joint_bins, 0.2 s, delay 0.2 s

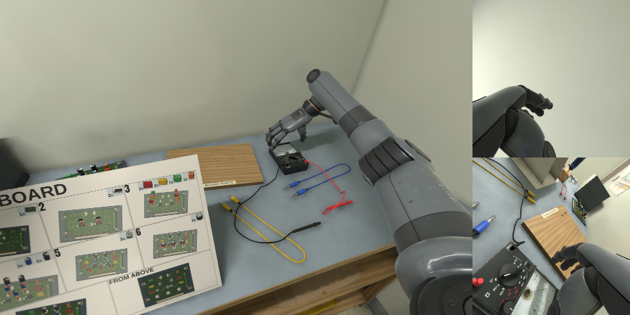R joints 62 53 -31 42 98 -90 -96, 678 -411 72, 22 -2 -98, 3 100 -1, 96, tips 17 -17 119, 30 112 120, 6 114 120, -19 113 118. L joints 35 79 -11 119 18 -47 42, 644 322 452, 85 26 -46, -52 30 -80, 96, tips 17 13 122, 29 -106 123, 6 -107 125, -18 -107 121. Torso joints 600. Base. Head -18 39. Camera 132 -27 516, 74 -25 -63, -32 -95 0

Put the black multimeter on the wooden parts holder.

126 125 128 124 127 131 124 255 128 121 126 128 133 127 128 131 128 128 128 128 128 128 128 128 128 128 128 255 128 128 128 128 128 128 128 128 128 128 128 128 128 128 128 128 128 128
